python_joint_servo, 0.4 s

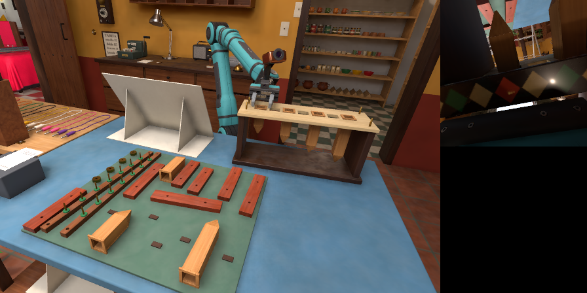R joints -26 -29 140 -102 38 112, 526 78 994, 97 -20 -16, 20 98 0, 48. Base. Camera 1351 -55 1248, -88 -1 -47, -3 100 4
arm.servo_j([-0.457, -0.514, 2.444, -1.777, 0.665, 1.956])
arm.gripper.move(0.048)
base.move(0.000, 0.000, 0.000)

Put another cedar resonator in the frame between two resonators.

arm.servo_j([-0.451, -0.519, 2.392, -1.697, 0.657, 1.857])
